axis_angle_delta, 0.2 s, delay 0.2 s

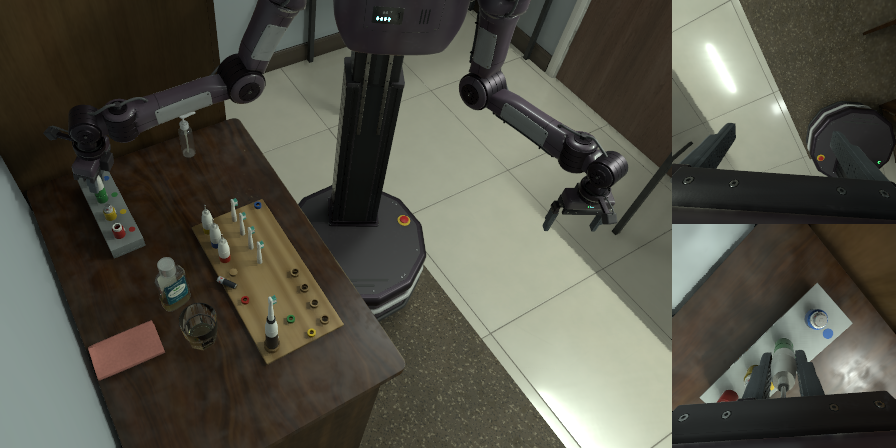R 251 -706 98, -3 -14 -99, -99 17 1, 26. L 375 456 106, 0 0 -100, 0 -100 0, 110. Base. Camera 1217 -239 1256, -59 8 -80, 4 100 7

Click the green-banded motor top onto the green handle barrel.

right position: 0.0 0.1 -1.0; gripper: 1.4
left position: 0.0 0.1 0.0; rotation: -0.71 -0.70 0.00 0.1
base: 0.0 0.0 0.0
